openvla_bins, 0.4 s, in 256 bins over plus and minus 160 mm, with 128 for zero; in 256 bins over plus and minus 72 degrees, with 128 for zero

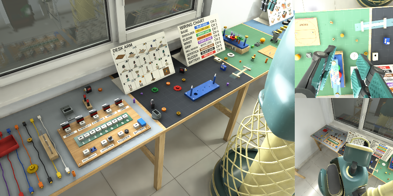R 796 -600 1591, 0 75 66, -96 18 -20, 40. Base. Camera 1017, 0 -75 -66

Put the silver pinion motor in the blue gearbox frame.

129 185 179 128 109 111 91 128 128 128
